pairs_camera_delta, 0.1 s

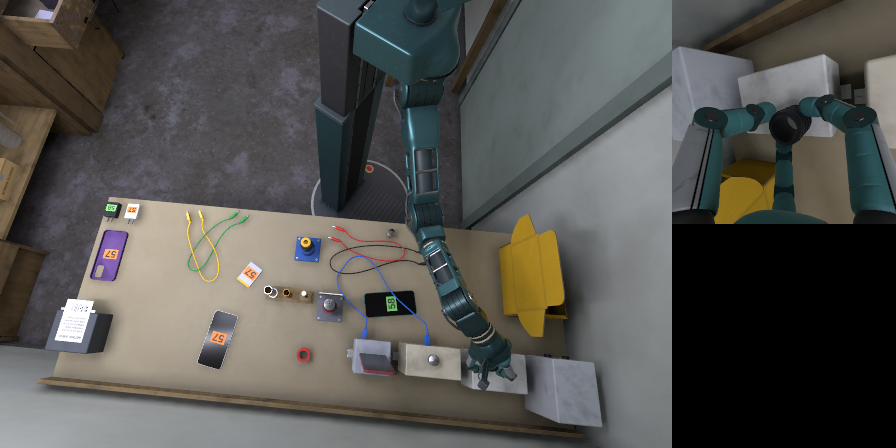R 408 371 867, 37 67 64, -53 -42 74, 29, tips 0 -18 150, 23 13 152, -21 12 152. Base. Camera 1072, 1 -30 -95

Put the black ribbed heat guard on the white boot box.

position x=+0 y=+3 z=+12 rotation rx=+0.1 ry=+0.0 rz=+0.0 grip=-14 thumb thumb_x=+0 thumb_y=+0 thumb_z=+0 index index_x=-9 index_y=-6 index_z=-4 middle middle_x=+8 middle_y=-5 middle_z=-3 | base forward=+0 left=+0 turn_left=+0.0
